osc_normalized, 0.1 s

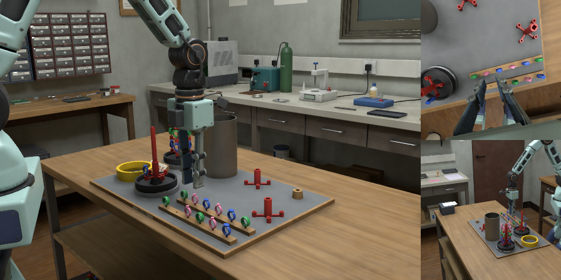R 429 99 100, -1 0 -100, 42 -91 0, 29. Base. Camera 215 -782 429, 27 93 -26, 96 -29 -3

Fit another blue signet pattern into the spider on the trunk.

[0.039, -0.038, -0.038, 0.000, 0.000, 0.000, 0.58, 0.000, 0.000, 0.000]
